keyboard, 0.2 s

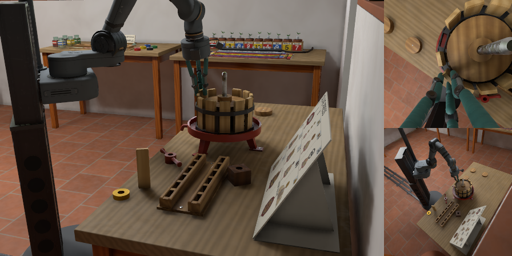R 27 356 1469, 10 98 16, 84 0 -55, 19. Base. Camera 556, -1 32 95, 100 2 0

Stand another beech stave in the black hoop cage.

> f7 s1 x10
